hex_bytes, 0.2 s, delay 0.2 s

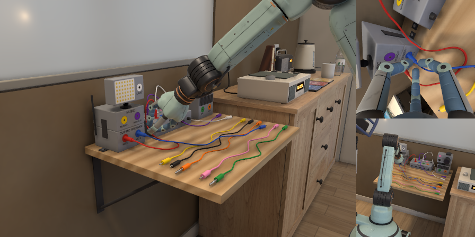R -80 280 877, -60 71 37, 51 70 -50, 14, tips 0 -15 146, 13 8 146, -13 8 146. Base. Camera 348, 0 28 96, 100 0 0

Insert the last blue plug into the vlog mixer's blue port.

8E288475F80D7C142BDF6800800800800800800800800800800800800
